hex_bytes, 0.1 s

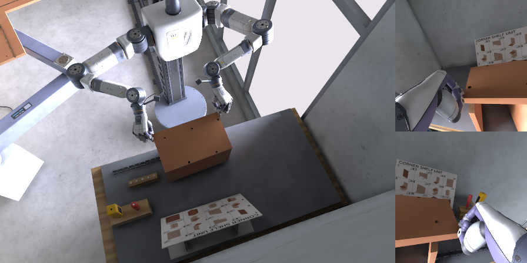R -216 1172 514, 34 89 -32, -16 -28 -95, 0, tips 21 44 80, 17 48 125, 6 43 74, -10 40 66, -22 39 60. L 110 1169 650, -9 89 -45, -69 27 67, 0, tips 21 -44 80, 17 -48 125, 6 -44 74, -10 -40 66, -22 -38 59. Base. Camera 1412, 0 90 43, 100 0 0

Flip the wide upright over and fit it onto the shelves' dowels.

7FB7FA808800800800FFF8008008008008008008008008008008008008008008007F9807808800800800FFF800800800800800800800800800800800800800800800800800800
